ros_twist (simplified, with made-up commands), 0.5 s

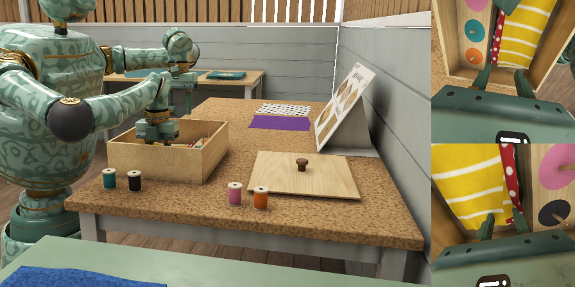R 464 -95 831, 1 0 -100, 100 0 1, 40. L 465 92 944, 1 0 -100, -100 1 -1, 51. Base. Camera 872 -1071 1202, -23 93 -29, 97 24 0

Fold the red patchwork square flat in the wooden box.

right_twist: {linear: {x: 0.000, y: 0.000, z: -0.005}, angular: {x: 0.00, y: 0.00, z: 0.00}}
right_gripper: {position: 0.040}
left_twist: {linear: {x: 0.000, y: 0.000, z: 0.000}, angular: {x: 0.00, y: 0.00, z: 0.00}}
left_gripper: {position: 0.051}
cmd_vel: {linear: {x: 0.000, y: 0.000}, angular: {z: 0.000}}
